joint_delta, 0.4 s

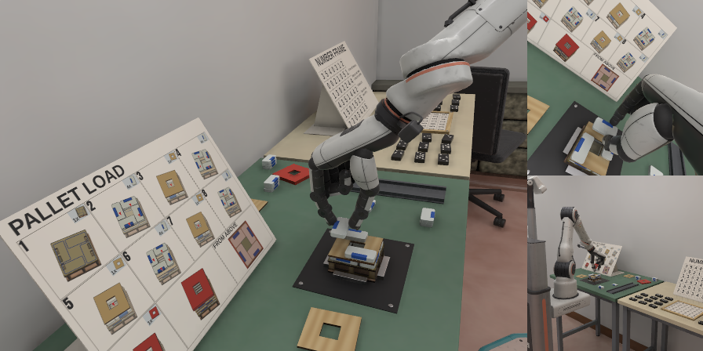R joints -32 12 116 -54 31 63, 582 263 99, 0 0 -100, 100 -2 0, 10, tips 21 44 176, 22 85 178, 9 64 89, -14 61 79, -31 59 72. Torso joints 479. Base. Camera 419 871 483, 41 -81 -42, -90 -42 -9

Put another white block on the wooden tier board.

R498510505473489541490t501511497i501490497m500500500r500500500l501500500 B500500500
